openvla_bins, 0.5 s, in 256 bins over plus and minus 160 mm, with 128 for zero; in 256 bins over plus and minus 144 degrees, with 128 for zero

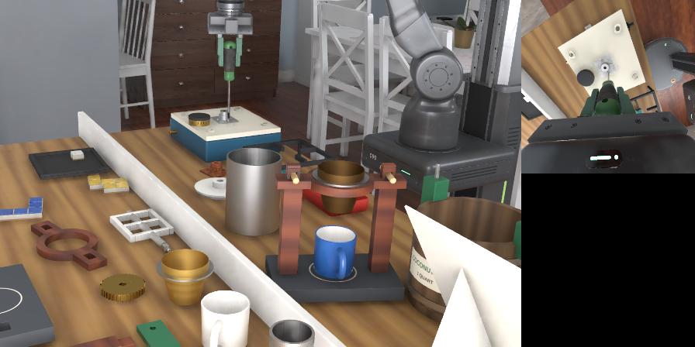R -81 -291 1907, -3 94 35, 99 -1 13, 33. Base. Camera 1403, 4 -94 -34

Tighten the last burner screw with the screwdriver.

129 134 130 128 126 127 1 128 128 128
